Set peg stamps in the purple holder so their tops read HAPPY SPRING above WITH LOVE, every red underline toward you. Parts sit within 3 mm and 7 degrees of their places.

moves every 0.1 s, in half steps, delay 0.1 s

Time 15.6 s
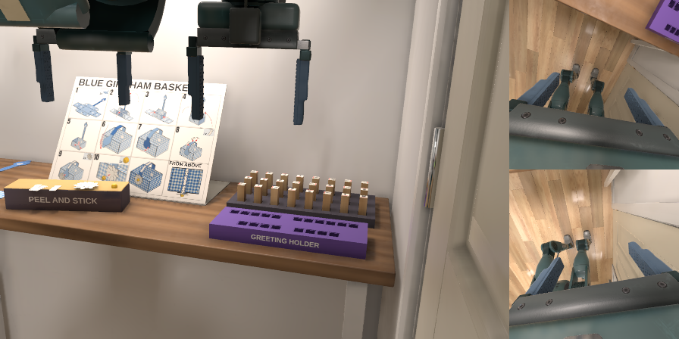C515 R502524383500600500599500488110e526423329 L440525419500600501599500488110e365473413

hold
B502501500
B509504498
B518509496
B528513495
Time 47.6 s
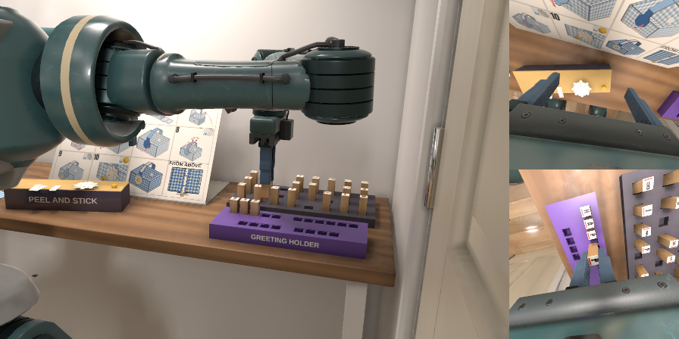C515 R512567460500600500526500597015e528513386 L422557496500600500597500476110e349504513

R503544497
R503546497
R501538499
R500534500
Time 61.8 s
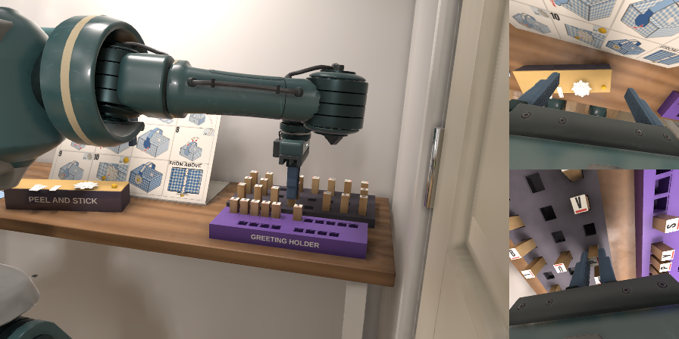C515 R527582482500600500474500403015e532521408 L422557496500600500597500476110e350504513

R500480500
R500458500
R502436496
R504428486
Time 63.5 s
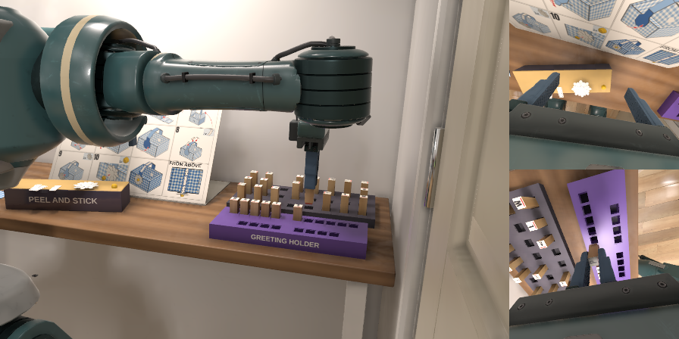C515 R533567454500600500474500403015e526513379 L422557496500600500597500476110e350504513

R503544500
R501538501
R499534501
R500532500
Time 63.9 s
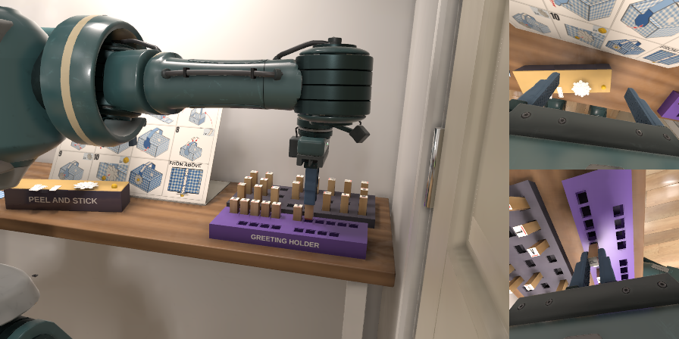C515 R533576454500600500474500403015e526513380 L422557496500600500597500476110e350504513

R500526500
R500518500500500500513
R500508500
hold
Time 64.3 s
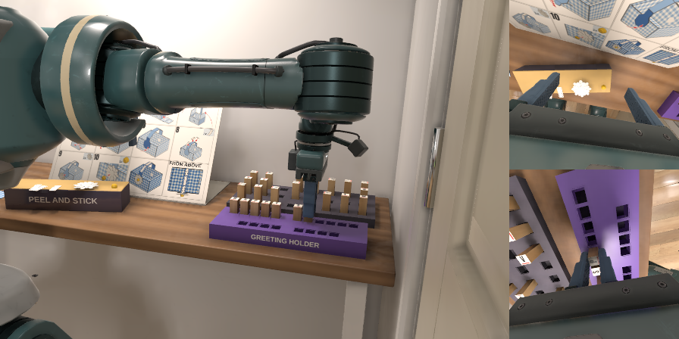C515 R533581454500600500474500403021e526513381 L422557496500600500597500476110e350504513

R500500500
R500496500
R500472500
R497450503501496499500
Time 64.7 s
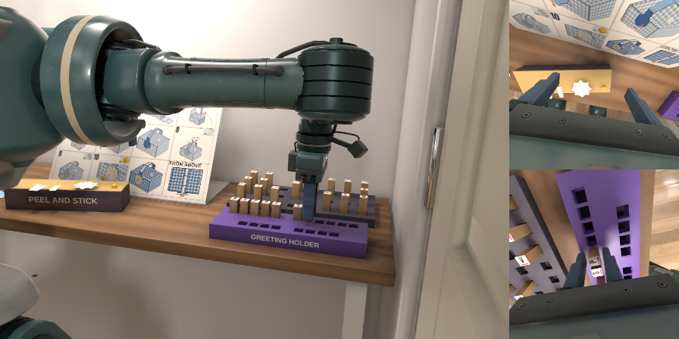C515 R533581454500600500474500403028e526513380 L422557496500600500597500476110e350504513

R484454518500478500500
R466470536500454500500
R445488558500428500500
R431498573500406500500
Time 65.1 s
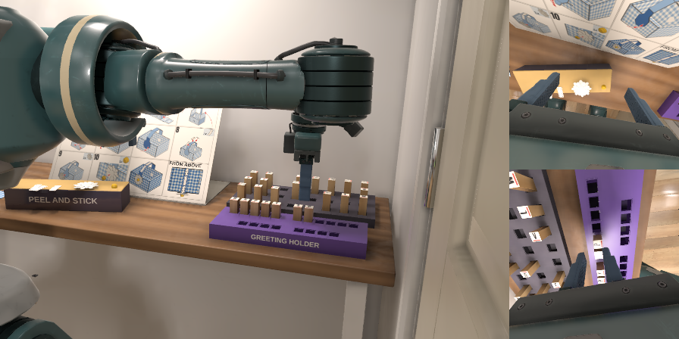C515 R529573458500600500491500400028e527513383 L422557496500600500597500476110e350504513

R422502581499396499500
R422504581501394499500
R421504582500394500500
R426504580500398500500e502518606
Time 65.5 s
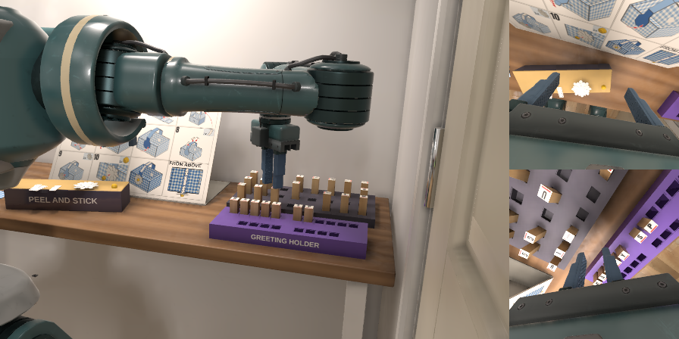C515 R513573475500600500561500421028e531518402 L422557496500600500597500476110e350504513

R440508562500420500500e497506581
R460508542501444499500e494504556
R479506522500470500500
R494502508
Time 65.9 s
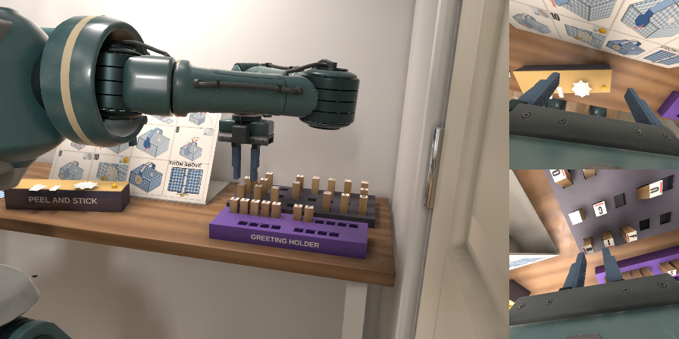C515 R500574488500600500595500470028e531521420 L422557496500600500597500476110e350504513

R501500501501500501500
hold
hold
R500520500
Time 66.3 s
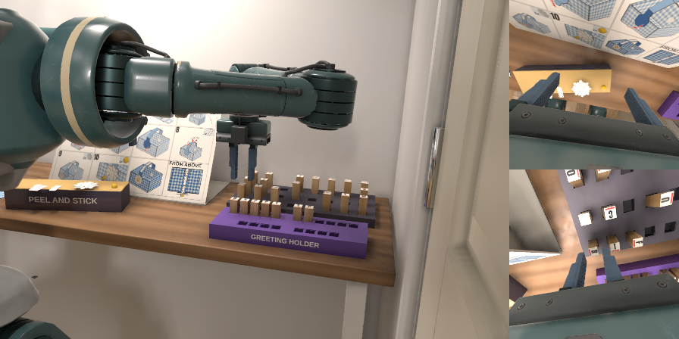C515 R499575490500600500597500474028e531521421 L422557496500600500597500476110e350504513

R499536501
R499536501
R500526500500500500472
R500514500
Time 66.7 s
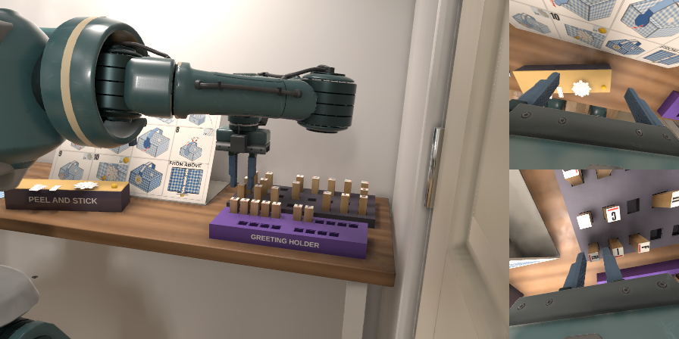C515 R499580490500600500597500474028e531523422 L422557496500600500597500476110e349504513

hold
hold
R500498500
R500480500
